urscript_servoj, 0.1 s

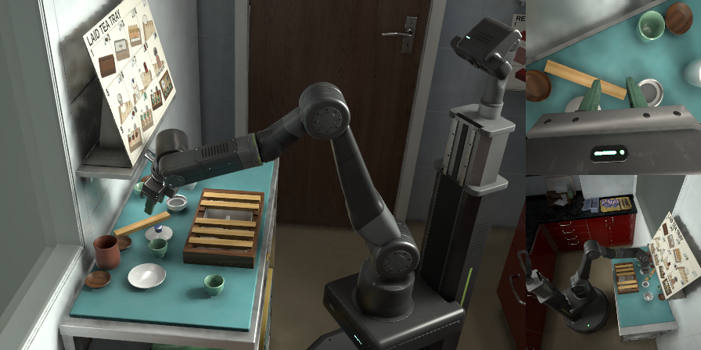R joints 23 35 71 -21 59 37, 569 -353 61, 14 -39 -91, -78 -61 14, 40. Torso joints 247. Base. Camera 884 890 927, -39 -76 -52, -90 44 2
servoj([0.3959, 0.6030, 1.2454, -0.3708, 1.0236, 0.6395])
rq_move(162)
set_torso([0.247])
set_base([0.000, 0.000, 0.0000])

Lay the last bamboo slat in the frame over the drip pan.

servoj([0.4100, 0.5951, 1.2298, -0.3065, 1.0433, 0.4267])
